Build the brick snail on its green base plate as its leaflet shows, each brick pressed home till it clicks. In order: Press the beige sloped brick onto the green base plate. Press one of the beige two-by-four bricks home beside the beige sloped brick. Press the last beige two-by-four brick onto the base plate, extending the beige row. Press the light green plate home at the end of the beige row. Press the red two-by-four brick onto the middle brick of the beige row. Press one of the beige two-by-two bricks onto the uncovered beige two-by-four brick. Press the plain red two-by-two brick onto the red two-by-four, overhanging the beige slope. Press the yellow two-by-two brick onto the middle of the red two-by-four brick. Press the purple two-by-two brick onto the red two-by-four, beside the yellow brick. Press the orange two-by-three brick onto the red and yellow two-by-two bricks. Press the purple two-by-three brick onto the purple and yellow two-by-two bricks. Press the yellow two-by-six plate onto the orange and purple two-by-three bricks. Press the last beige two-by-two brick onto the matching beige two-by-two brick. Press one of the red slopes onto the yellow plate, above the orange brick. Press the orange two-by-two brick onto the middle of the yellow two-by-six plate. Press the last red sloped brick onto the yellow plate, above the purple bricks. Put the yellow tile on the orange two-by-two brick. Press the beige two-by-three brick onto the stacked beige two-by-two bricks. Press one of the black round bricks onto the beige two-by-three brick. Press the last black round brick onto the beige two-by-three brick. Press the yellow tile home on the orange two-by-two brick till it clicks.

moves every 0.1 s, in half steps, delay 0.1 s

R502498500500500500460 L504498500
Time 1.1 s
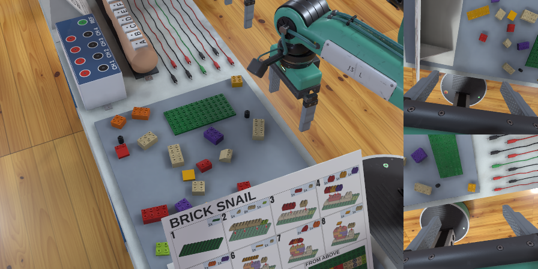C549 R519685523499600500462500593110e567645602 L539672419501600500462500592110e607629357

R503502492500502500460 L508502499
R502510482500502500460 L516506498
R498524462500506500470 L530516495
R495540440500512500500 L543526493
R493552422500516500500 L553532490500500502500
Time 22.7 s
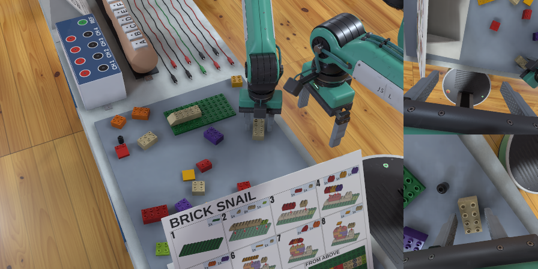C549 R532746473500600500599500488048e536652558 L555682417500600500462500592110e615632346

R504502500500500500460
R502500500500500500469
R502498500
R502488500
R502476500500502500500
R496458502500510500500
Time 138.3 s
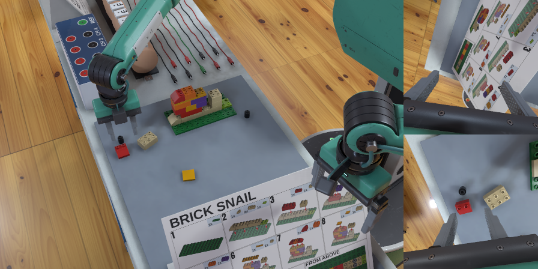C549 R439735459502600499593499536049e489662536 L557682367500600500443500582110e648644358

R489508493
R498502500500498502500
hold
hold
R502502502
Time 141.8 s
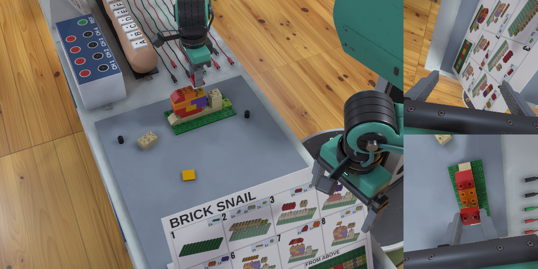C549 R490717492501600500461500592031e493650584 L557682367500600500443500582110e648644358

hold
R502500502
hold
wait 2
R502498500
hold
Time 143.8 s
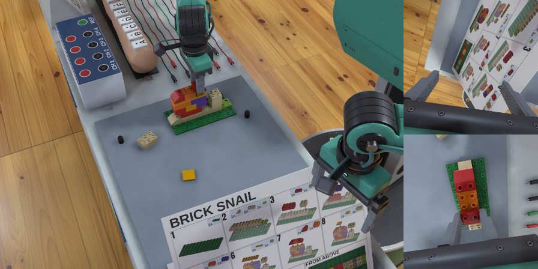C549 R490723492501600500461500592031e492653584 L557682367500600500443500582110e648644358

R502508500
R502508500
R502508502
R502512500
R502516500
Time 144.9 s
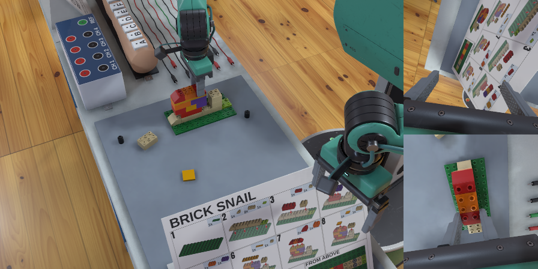C549 R490725492500600501461500592031e492654583 L557682367500600500443500582110e648644358

R504498500
hold
R502496502
R502494502
R500484502
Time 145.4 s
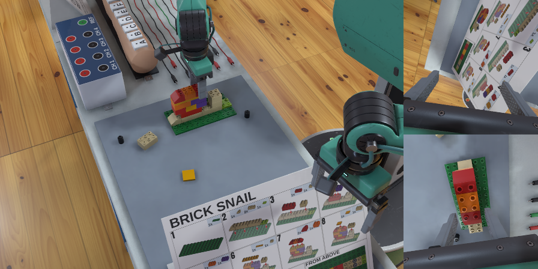C549 R491725492501600501461500592049e492654583 L557682367500600500443500582110e648644358

R502470498e502484496
R505450487500502500500e501474488
R511438473500506500500e499470472
R519456439500510500500e491474439
R522488411500512500500e485484405
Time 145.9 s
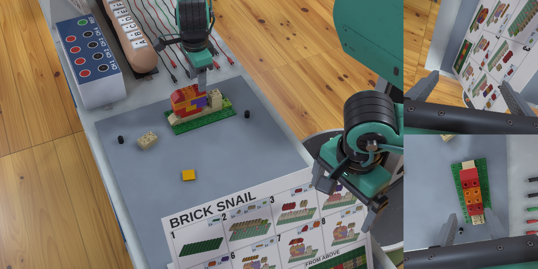C549 R492713487501600500464500593049e492648577 L557682368500600500443500582110e648644358

R511518398500514502500
R497538402500514502500
R487548407498514500500
R480552410498516500500
R474556412498516502500
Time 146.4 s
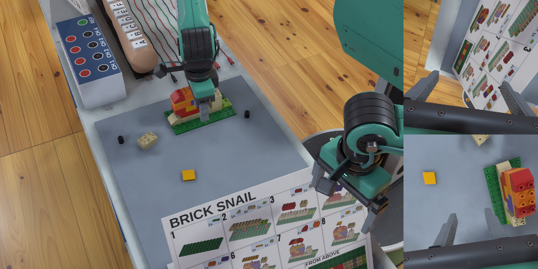C549 R492721460501600500477500597049e489651549 L557682367500600500443500582110e648644358

R472560415498514502500
R473556423498512502500e511536416
R475550434498508502500e514532424
R481536454498506502500
R489522473
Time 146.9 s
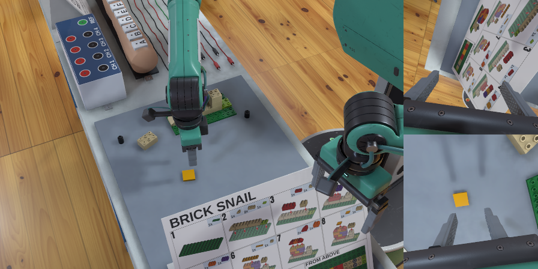C549 R484737437500600500488500599049e491660528 L557682367500600500443500582110e648643358

R495508491
hold
hold
R498498502500500500500
hold
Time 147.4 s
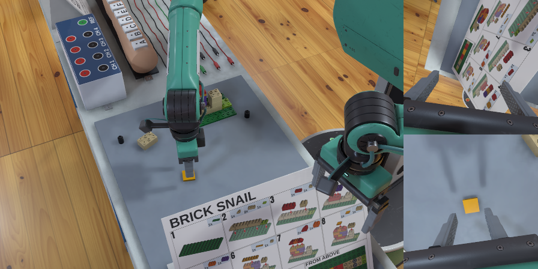C549 R484738436500600500489500599049e492661526 L557682367500600500443500582110e648643358

R500502502
R502506504
R500514504
R500524504
R500530502
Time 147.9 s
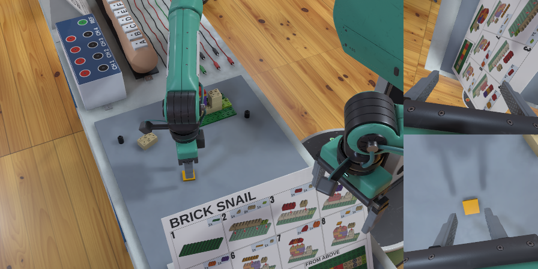C549 R483740436500600500488500599049e492663526 L557682367500600500443500582110e648643358

R500530502
R500526502
R500518504
R500508502
hold
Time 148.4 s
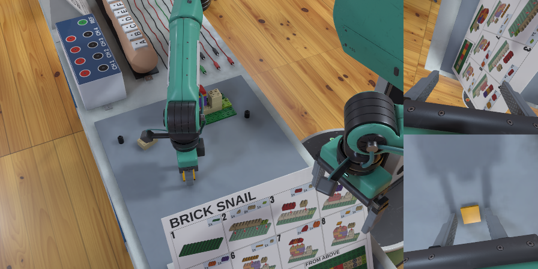C549 R483748436500600500488500599049e492666525 L557682367500600500443500582110e648643358

hold
R500498502500500500460
R500498504500500500460
R502498504500500500460
R502498502500500500469
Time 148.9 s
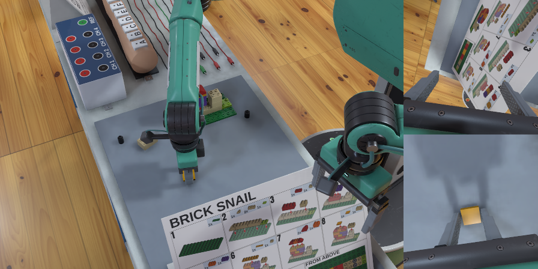C549 R483748436500600500488500599031e492666525 L557682367500600500443500582110e648643358

R500496502
R500486502
R500470502
R500446504498498500500
R504426514500494500500
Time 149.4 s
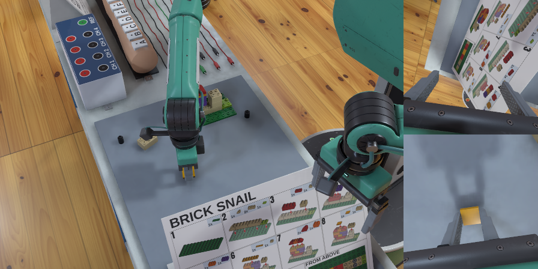C549 R483741436500600500488500599031e492663527 L557682367500600500443500582110e648643358

R512420539500490500500
R519426564500488498500e489456564
R524436584500488498500e489460580
R524446592502486500500e492468585
R521456596502484500500e494478591
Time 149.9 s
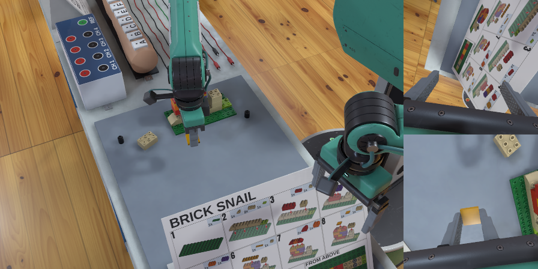C549 R488723453499600500477500597031e489651546 L557682367500600500443500582110e648644358

R513464601502484498500e498482593
R498474605500486498500
R486484604500488498500
R479496597502488498500
R475504583502490500500
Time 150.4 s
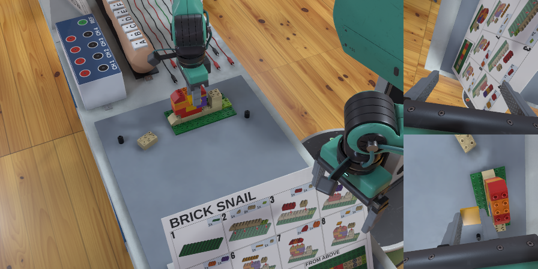C549 R487717480500600499464501593031e490650573 L557682368500600500443500582110e648644358

R478506557
R486504534500498500500
R494500515
hold
hold
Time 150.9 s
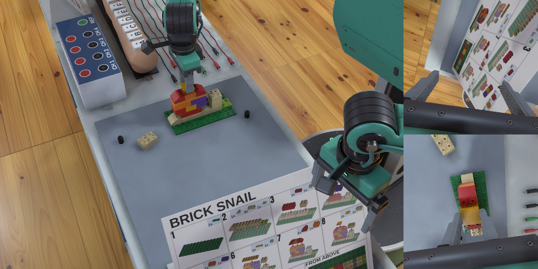C549 R483718489500600500461501592031e492652582 L557682367500600500443500582110e648644358

hold
R502500502
R502504502
R502508502500502500500e499496494
R502508502
R502506500
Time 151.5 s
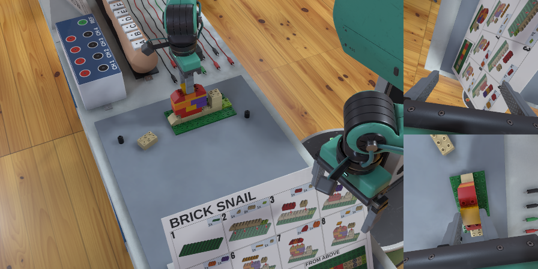C549 R483720489500600500462501593031e492651581 L557682367500600500443500582110e648644358

R502508500
R502512502
R502518502
R502524502
R502528502
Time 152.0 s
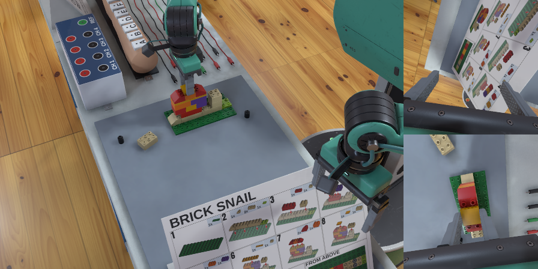C549 R484720489500600499462501593031e492652581 L557682368500600500443500582110e648644358

R502530502
hold
hold
R500508502
R502500502500500500518
R502498502
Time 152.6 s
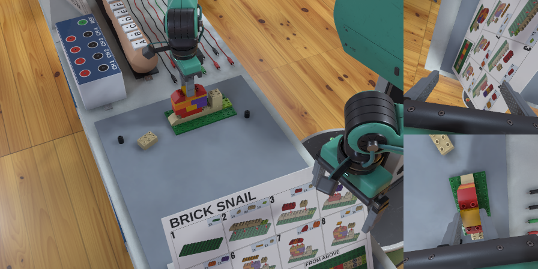C549 R484722489500600500462500593031e491653581 L557682367500600500443500582110e648644358

hold
R502496502
R502494502
R500488502
R498478498
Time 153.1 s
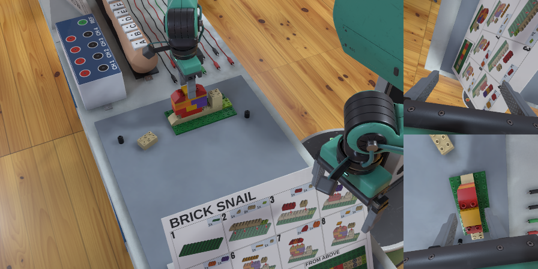C549 R484721489500600500462500593049e492652581 L557682367500600500443500582110e648644358

R489462491500496500500
R477456478500492500500
R455472461500486500500
R437498445500480500500e488496431
R433528443500478500500
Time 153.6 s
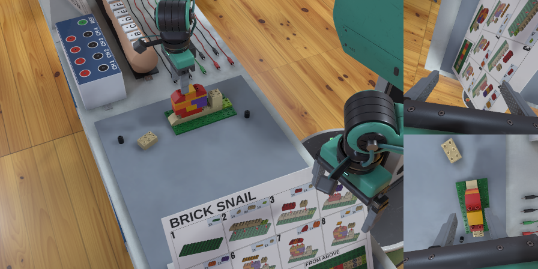C549 R474714481501600500453501588049e490650572 L557682367500600500443500582110e648644358

R436548447500476502500
R441562454500476502500
R447566460498476502500
R454564467498480502500
R463556474500486502500
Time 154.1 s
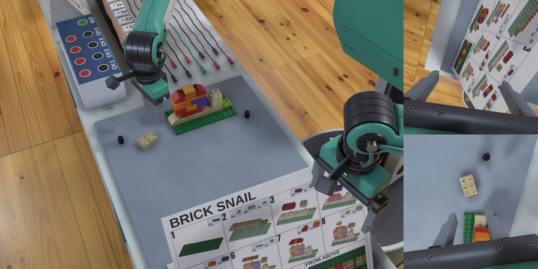C549 R458730468501600500435500576049e487659555 L557682367500600500443500582110e648644358

R474540481500490502500
R485526490
R494510497498498502500
hold
hold
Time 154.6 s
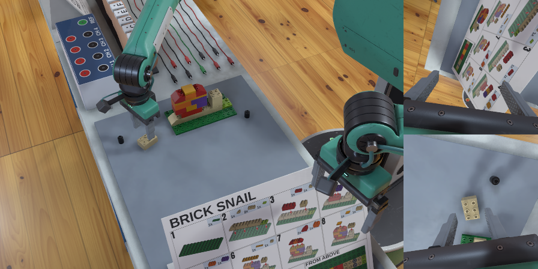C549 R454736465500600500431500573049e487663551 L557682367500600500443500582110e648644358

hold
R502504502
R502510502
R500520500
R500528500
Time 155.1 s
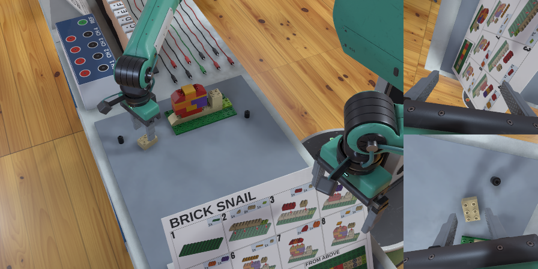C549 R454739465500600500432500573049e487664550 L557682367500600500443500582110e648644358

R500532502
R500532502
R502524502
R502512502e501504492
R502504502e501498492
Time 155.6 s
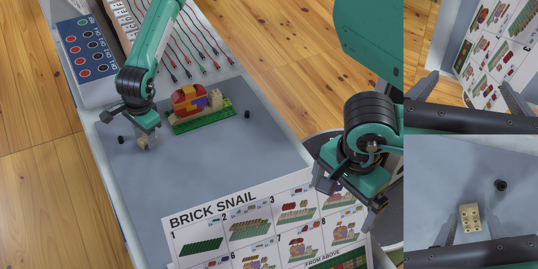C549 R453746465500600500432500573049e487667549 L557682367500600500443500582110e648644358

hold
hold
R500498502500500500460
R500498502500500500460
R502498500500500500460
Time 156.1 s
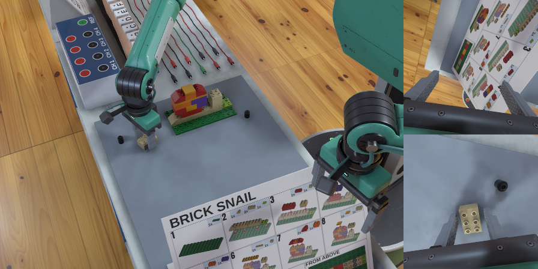C549 R453746465500600500431500573031e487667549 L557682367500600500443500582110e648644358

R502498502500500500490
R502496502500500500490
R500486502500500500490
R500470500
R502442502500504500500
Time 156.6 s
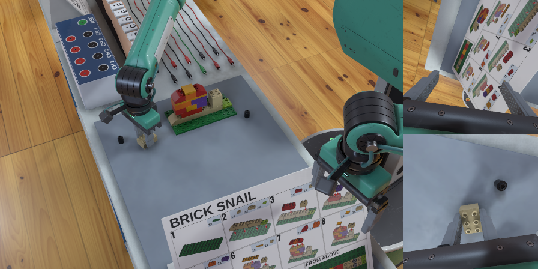C549 R453743465500600500431500573031e487665549 L557682367500600500443500582110e648644358

R504418502500506500500
R509400505500508500500
R518398514500510500500
R540410530500510500500
R563430543500512498500e506458554
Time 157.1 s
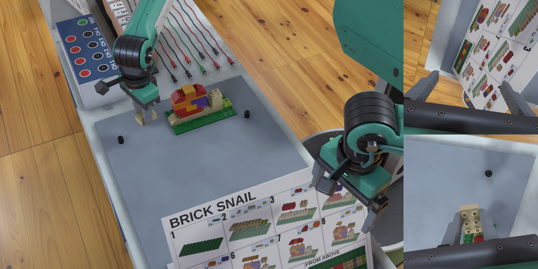C549 R458719468499600500438500578031e488654557 L557682367500600500443500582110e648644358

R579452556500514498500
R587468561502514498500
R592478562502514498500
R594484562500514498500
R594486562500514498500e515490563
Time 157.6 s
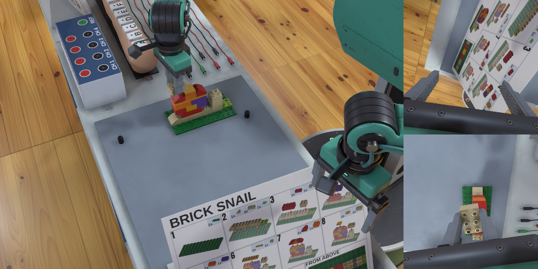C549 R481710483499600499449500586031e491648577 L557682367500600500443500582110e648644358

R594494562502514498500
R587516555502512498500
R574542548502512498500
R550566533500510498500
R526576515500508500500e494526505
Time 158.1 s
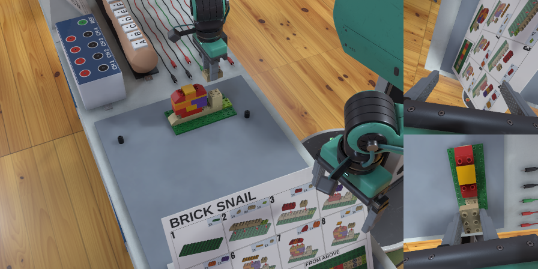C549 R502718496500600500459500591031e494651589 L557682367500600500443500582110e648644358

R511562507e495516489
R504538502500502500500
R502516502
R502502502
hold
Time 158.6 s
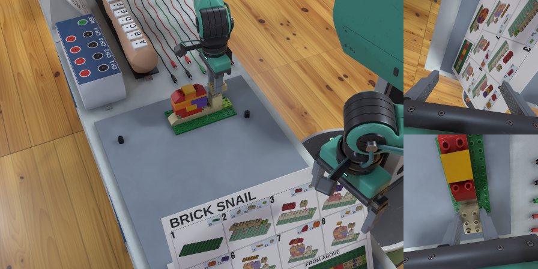C549 R503728497500600500461500592031e493654588 L557682368500600500443500582110e648644358

hold
R502500500
R502504500
R502508500
R500510502
R500508502
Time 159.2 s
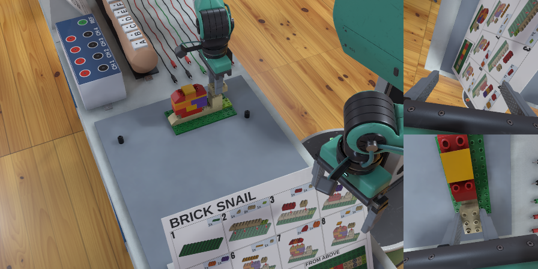C549 R503729497500600500461500592031e493655588 L557682367500600500443500582110e648644358

R502508502
R502508500
R502512500
R502514502
R502516502
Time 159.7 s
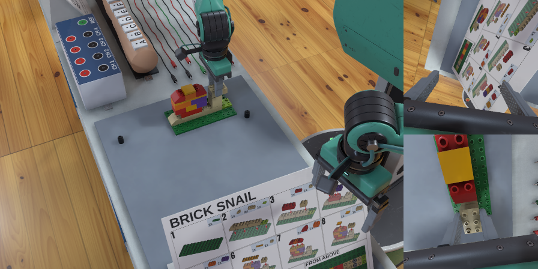C549 R503731497500600500461500592031e493656587 L557682368500600500443500582110e648644358

hold
hold
hold
R502506502
R502500502500500498518
R502498502
